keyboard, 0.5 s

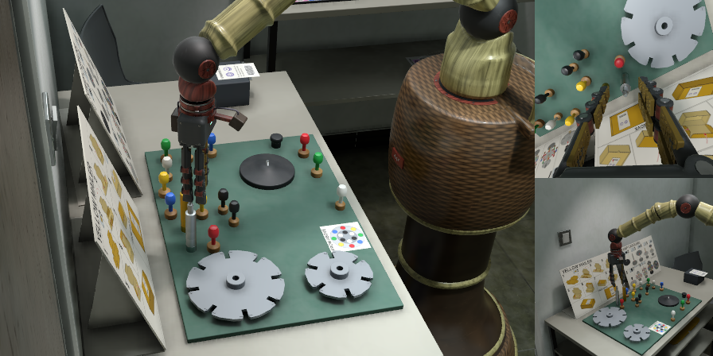R -95 962 1266, 1 100 0, -21 0 -98, 46. Base. Camera 1146, 3 60 80, 100 -4 0

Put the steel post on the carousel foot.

> a15 f25 w1
